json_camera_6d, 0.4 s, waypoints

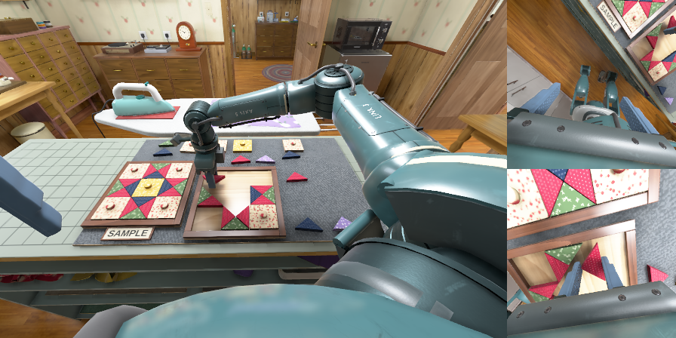R -125 31 583, 0 73 68, -1 -68 73, 36. L -224 66 132, 0 73 68, 82 -39 42, 110. Base. Head -35 43. Camera 470, 0 -73 -68
{"right": {"position": [-0.125, 0.031, 0.583], "rotation": [-1.000, 0.010, -0.006, -0.011, -0.680, 0.733], "gripper": 0.036}, "left": {"position": [-0.224, 0.066, 0.132], "rotation": [-0.577, -0.557, 0.597, 0.816, -0.395, 0.421], "gripper": 0.110}, "base": [0.000, 0.000, 0.000], "head": [-0.614, 0.750]}

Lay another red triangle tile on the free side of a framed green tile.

{"right": {"position": [-0.125, 0.041, 0.590], "rotation": [-1.000, 0.010, -0.005, -0.010, -0.687, 0.727], "gripper": 0.033}, "left": {"position": [-0.224, 0.066, 0.132], "rotation": [-0.578, -0.557, 0.597, 0.816, -0.395, 0.421], "gripper": 0.110}, "base": [0.000, 0.000, 0.000], "head": [-0.612, 0.750]}
